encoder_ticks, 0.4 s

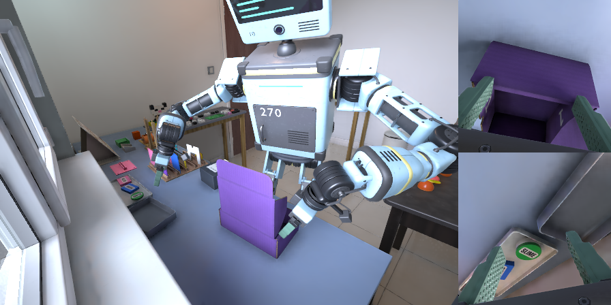R joints 61 60 -51 112 44 -93 94, 477 -395 114, 26 -29 -92, 78 62 3, 70. L joints 78 47 -75 102 87 -68 -50, 449 155 86, -7 -44 -89, 99 -15 0, 90. Torso joints 456. Base. Camera 944 280 552, -76 -51 -41, -53 85 -7
2738,2726,1469,3325,2544,988,3118,70,2934,2582,1198,3210,3042,1278,1475,90,456,0,0,2048

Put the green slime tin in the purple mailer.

2749,2699,1501,3206,2547,949,3203,70,2926,2576,1188,3199,3025,1284,1473,90,455,0,0,2048
